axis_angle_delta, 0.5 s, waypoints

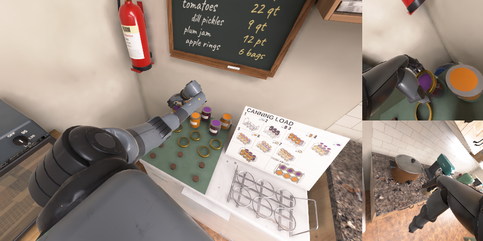R 429 -499 443, 2 -1 -100, 82 -57 2, 96, tips 17 -13 122, 29 106 123, 6 107 125, -18 107 121. L 606 502 115, -2 0 -100, 21 -98 -1, 66, tips 17 -7 123, 27 -89 124, 6 -89 125, -14 -42 56. Base. Camera 109 51 741, 51 43 -75, 65 -76 0

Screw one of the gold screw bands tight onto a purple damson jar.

right position: 0.0 0.0 0.0
left position: 0.0 0.0 -0.9; rotation: 0.01 -0.03 -1.00 3.5; gripper: 5.0; thumb: 0.2 -3.5 -0.6; index: -0.1 1.7 0.0; middle: 0.0 1.8 -0.3; ring: 0.0 0.0 0.1
base: 0.0 0.0 0.0
